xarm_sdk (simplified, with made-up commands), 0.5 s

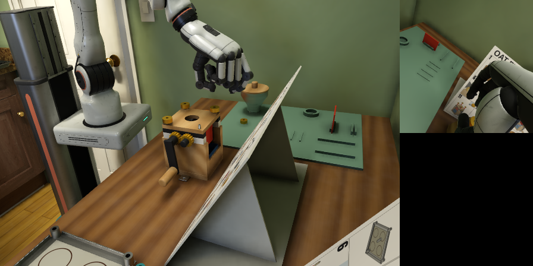R 597 -221 180, 0 1 -100, 99 -15 0, 20, tips 24 38 155, 24 96 156, 9 62 106, -14 57 94, -30 55 85. Base. Camera 763 -973 463, -26 85 -46, 96 27 -6
arm.set_servo_cartesian([597.1, -221.2, 180.4, -180.0, -0.6, 81.5])
arm.set_gripper_position(123)
arm.move_thumb(23.9, 37.9, 154.6)
arm.move_index(24.3, 96.1, 155.9)
arm.move_middle(8.9, 61.8, 105.5)
arm.move_ring(-14.2, 57.0, 93.5)
arm.move_little(-30.2, 55.1, 84.7)
base.move(0.0, 0.0, 0.0)

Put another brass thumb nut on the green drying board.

arm.set_servo_cartesian([587.7, -269.1, 148.3, -179.9, -0.2, 81.3])
arm.move_thumb(24.3, 37.3, 154.6)
arm.move_index(24.3, 96.0, 155.9)
arm.move_middle(8.9, 62.3, 105.7)
arm.move_ring(-14.3, 57.1, 93.5)
arm.move_little(-29.9, 55.1, 84.8)
base.move(-0.1, 0.2, 0.0)
